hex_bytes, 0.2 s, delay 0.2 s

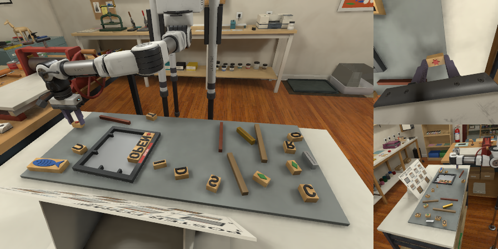R -494 418 622, 0 100 0, -99 0 14, 41. Base. Camera 469, -2 59 81, 100 4 0

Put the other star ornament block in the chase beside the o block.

8F865F6DE7ED7EC81BB7A800800800
